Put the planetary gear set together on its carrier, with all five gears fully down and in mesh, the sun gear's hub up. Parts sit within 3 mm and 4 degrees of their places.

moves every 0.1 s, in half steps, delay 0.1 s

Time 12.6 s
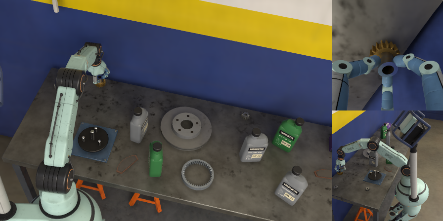C551 R439896613504598521519479596024t500479645i517509646m482510646e428803520

R498398437517478494500
R498402411519470492500
R498416395514466488500
R497432389504464486500
R497440387496460485500
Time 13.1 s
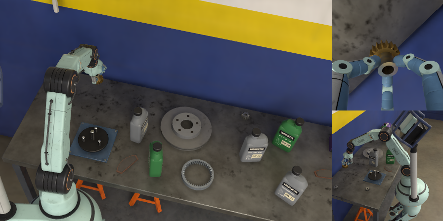C551 R438872592505593536493465593024t500479645i517509646m482510646e425777496

R498446383492458485500
R498450379490458485500
R498456377490458485500
R501462375490456485500
R503474373488458486500
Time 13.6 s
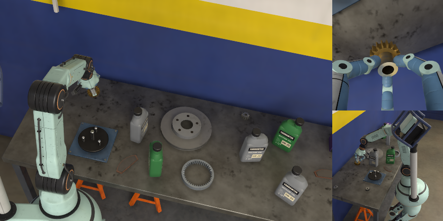C551 R438859559505594533452473584024t500479645i517509646m482510646e421762465

R507486372485460490500
R511506374479460503500i475489484
R514528383476462517500
R513552405479468521500
R509568431483474520500
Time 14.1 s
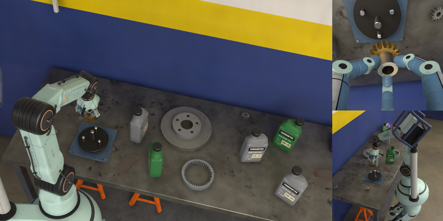C551 R440862525492598519425482563024t500479645i517509646m482510646e415758443

R505564464490484513500
R504550486
R503526496498498500500
R500506500
hold
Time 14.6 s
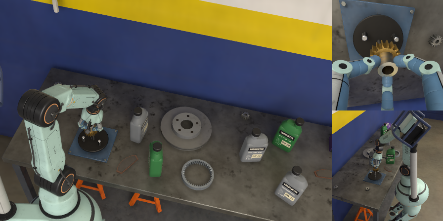C551 R441875518483598512420479557024t500479645i517509646m482510646e418759451

R500496500
hold
R500498502500498500500
R501500504
R501502506498496498500
R501502506499496496500
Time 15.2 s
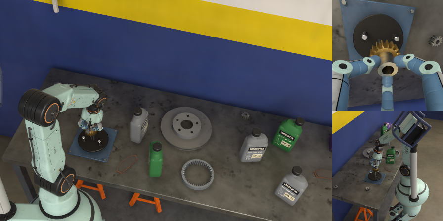C551 R441875519484598512419480556024t500479645i517509646m482510646e418759452

R501502504498496498500i475490485m526485483
R503500504500496498500
R503500504500496498500
R501502504498496498500
R500506502
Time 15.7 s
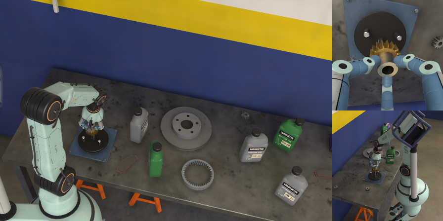C551 R442876520486598510417483552024t500479645i517510646m482509646e419759454

R500506500
R500508500
R500508500
R500508500
R500508500
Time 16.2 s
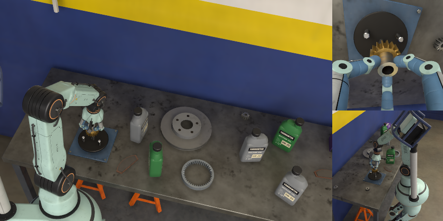C551 R442879521486599509416483552024t500479645i517510646m482509646e420760456

R500508500
R500508500
R500508500
R500508500
R500508500m527486483
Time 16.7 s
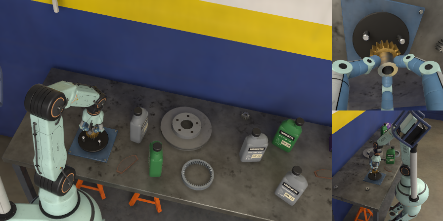C551 R442882521486599509416483552024t500479645i517510646m482509646e421760458

R500508500
R500508500
R500508500
R500508500
R500508500
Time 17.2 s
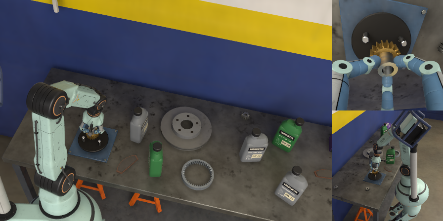C551 R442885521486599509416483552024t500479645i517510646m482510646e422761460

R500508500
R500508500
R500508500
R500508500
R500508500
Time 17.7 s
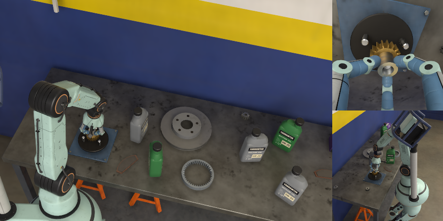C551 R442888520486599509416483552024t500479645i517510646m482510646e423761463

R500510500
R500510500
R500508500
R500506500
R500508500
